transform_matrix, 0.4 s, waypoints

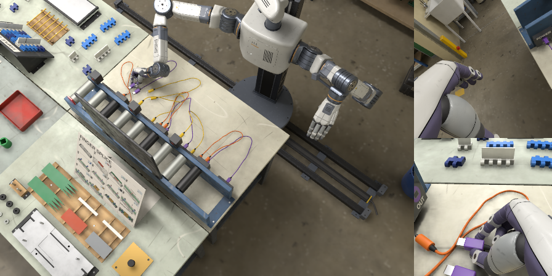R 526 -553 13, 57 -23 -79, -38 -93 0, 3, tips 17 32 124, 19 57 126, 6 43 71, -10 40 62, -21 39 56. L 450 400 417, 0 0 -100, -100 0 0, 96, tips 15 12 123, 21 -106 124, 4 -106 125, -13 -107 122, -28 -104 102. Base. Camera 1215 407 1880, -31 -22 -93, -52 85 -3
right matrix: 0.734 -0.376 0.565 0.526 -0.298 -0.927 -0.229 -0.553 0.610 -0.001 -0.793 0.013; gripper: 0.003; thumb: 0.017 0.032 0.124; index: 0.019 0.057 0.126; middle: 0.006 0.043 0.071; ring: -0.010 0.040 0.062; little: -0.021 0.039 0.056
left matrix: 0.001 -1.000 0.000 0.450 -1.000 -0.001 -0.001 0.400 0.001 0.000 -1.000 0.417; gripper: 0.096; thumb: 0.015 0.012 0.123; index: 0.021 -0.106 0.124; middle: 0.004 -0.106 0.125; ring: -0.013 -0.107 0.122; little: -0.028 -0.104 0.102
base: 0.000 0.000 0.000

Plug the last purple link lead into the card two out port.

right matrix: 0.738 -0.373 0.562 0.524 -0.296 -0.928 -0.227 -0.553 0.606 0.001 -0.796 0.022; gripper: 0.000; thumb: 0.017 0.049 0.119; index: 0.019 0.041 0.119; middle: 0.006 0.043 0.066; ring: -0.010 0.040 0.058; little: -0.021 0.040 0.053
left matrix: 0.001 -1.000 -0.001 0.450 -1.000 -0.001 0.000 0.399 0.000 0.001 -1.000 0.417
